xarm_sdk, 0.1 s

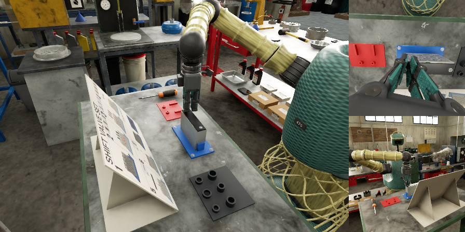R 645 -111 122, -3 0 -100, 13 99 0, 9. Camera 876 511 554, -21 -78 -59, -97 26 1
arm.set_servo_cartesian([645.2, -110.7, 122.0, -179.7, -1.5, 172.5])
arm.set_gripper_position(71)

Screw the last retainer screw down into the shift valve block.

arm.set_servo_cartesian([647.3, -104.1, 121.7, -179.7, -1.5, 146.0])
arm.set_gripper_position(3)
